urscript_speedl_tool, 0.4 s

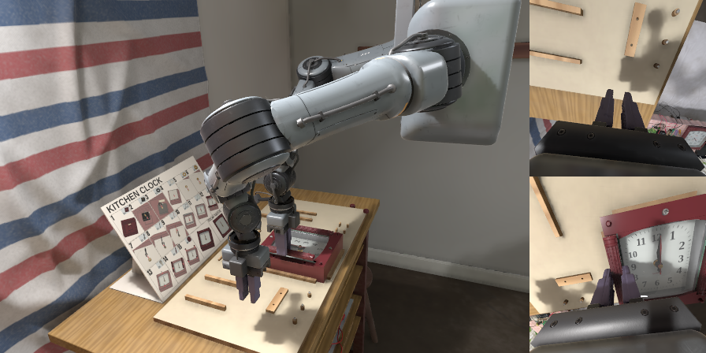R 17 604 957, 1 100 0, 44 0 90, 19. L -70 582 739, 0 100 0, 90 0 -43, 18. Base. Camera 697, -2 37 93, 100 6 0

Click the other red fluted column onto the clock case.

speedl(in_tool([-0.003, -0.001, 0.030, 0.00, 0.00, 0.00]), a=5) # right
rq_move(255) # right
speedl(in_tool([0.000, 0.000, 0.000, 0.00, 0.00, 0.00]), a=5) # left
rq_move(206) # left
set_base([0.000, 0.000, 0.000])
